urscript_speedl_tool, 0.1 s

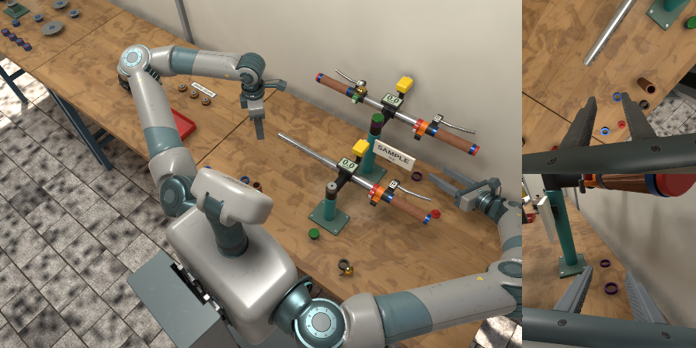R 488 1166 774, -48 33 82, 88 17 44, 56. L -99 1021 890, 0 100 0, 9 0 -100, 44. Base. Camera 1279, -8 82 57, 100 9 0

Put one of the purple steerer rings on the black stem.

speedl(in_tool([-0.062, 0.008, 0.119, 0.16, -0.22, -0.37]), a=5) # right
rq_move(143) # right
speedl(in_tool([0.000, 0.000, 0.000, 0.00, 0.00, 0.00]), a=5) # left
rq_move(168) # left
set_base([0.000, 0.000, 0.00])
